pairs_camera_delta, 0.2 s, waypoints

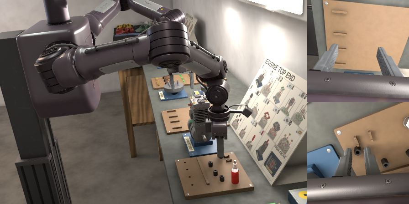R 221 162 1141, 11 92 37, -18 38 -91, 21. L 122 -63 1456, 11 92 37, 99 -13 4, 69. Base. Camera 630, -11 -92 -38

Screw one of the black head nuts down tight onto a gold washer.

R: position x=+0 y=+4 z=+2 | L: position x=+0 y=+0 z=+0 rotation rx=+0.1 ry=+0.1 rz=+0.0 | base forward=+0 left=+0 turn_left=+0.0
